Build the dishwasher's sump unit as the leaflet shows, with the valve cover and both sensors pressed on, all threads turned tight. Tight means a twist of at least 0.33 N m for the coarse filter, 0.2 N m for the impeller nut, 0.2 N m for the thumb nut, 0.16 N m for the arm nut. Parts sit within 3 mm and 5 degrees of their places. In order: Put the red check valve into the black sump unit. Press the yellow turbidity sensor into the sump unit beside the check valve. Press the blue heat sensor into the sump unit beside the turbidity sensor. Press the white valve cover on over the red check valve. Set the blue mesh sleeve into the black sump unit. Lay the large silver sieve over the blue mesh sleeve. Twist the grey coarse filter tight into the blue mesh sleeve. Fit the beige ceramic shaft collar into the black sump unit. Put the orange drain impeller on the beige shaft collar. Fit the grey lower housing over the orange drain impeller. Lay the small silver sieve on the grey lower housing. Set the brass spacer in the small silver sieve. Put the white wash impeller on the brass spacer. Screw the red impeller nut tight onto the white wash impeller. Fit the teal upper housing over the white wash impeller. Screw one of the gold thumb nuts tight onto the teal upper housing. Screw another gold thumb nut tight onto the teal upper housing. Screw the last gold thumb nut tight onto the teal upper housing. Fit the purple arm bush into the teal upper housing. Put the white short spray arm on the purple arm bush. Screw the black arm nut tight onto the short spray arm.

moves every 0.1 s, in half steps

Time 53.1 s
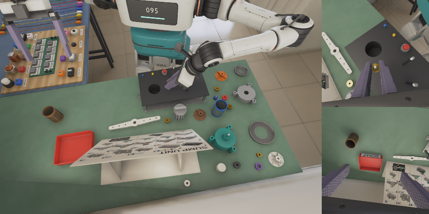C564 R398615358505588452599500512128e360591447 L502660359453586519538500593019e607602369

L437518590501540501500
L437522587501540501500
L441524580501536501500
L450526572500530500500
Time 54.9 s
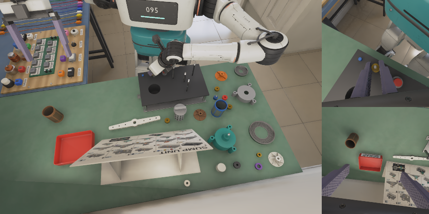C564 R398615358505588452599500512128e360591447 L484671384462586535568500573019e584605353

L500510500499500499500
hold
L500500500500500500500
hold
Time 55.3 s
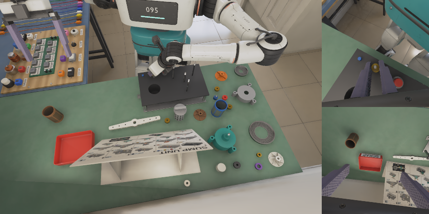C564 R398615358505588452599500512128e360591447 L484672384462586535568500573019e584605353

hold
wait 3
L501506499
L501512499
L501518499
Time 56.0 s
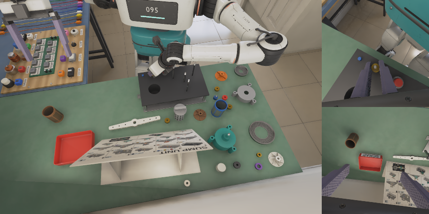C564 R398615358505588452599500512128e360591447 L484672384461585535568501573019e584606353

L501522499
hold
hold
L500514497
L500508497
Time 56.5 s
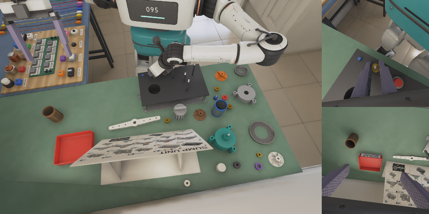C564 R398615359505588452599500512128e360591447 L484673385461585536568500573019e584606353

L500502497
L500498497
L500498497499500499500
hold
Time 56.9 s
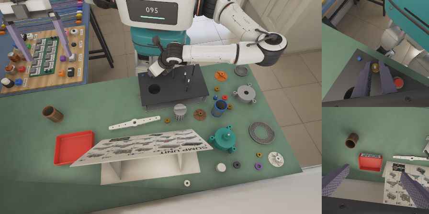C564 R398615358505588452599500512128e360591447 L484673385462585535568500573019e584606353

hold
L500500500500500500500
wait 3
L500500500500500500511
hold
hold
